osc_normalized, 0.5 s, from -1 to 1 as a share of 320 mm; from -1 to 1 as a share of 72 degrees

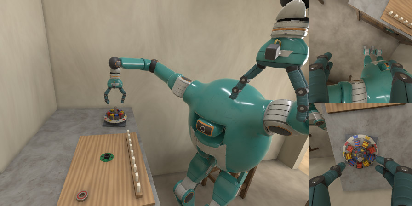R 366 -529 949, 0 1 -100, 91 -42 0, 69, tips 0 -44 145, 12 43 147, -12 43 147. L 301 219 1181, 0 0 -100, 0 -100 0, 126, tips 0 75 145, 12 -74 147, -12 -74 147. Base. Camera 736 333 1286, -59 -73 -34, -80 60 8

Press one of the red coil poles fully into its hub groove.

[0.224, -0.055, -0.066, 0.000, 0.000, 0.000, -0.10, 0.000, 0.000, 0.000, 0.000, 0.000, 0.000, 0.000, 0.000, 0.000, 0.000, 0.000, 0.000, 0.000, 0.000, 0.000, -1.00, 0.000, 0.000, 0.000, 0.000, 0.000, 0.000, 0.000, 0.000, 0.000, 0.000, 0.000, 0.000]
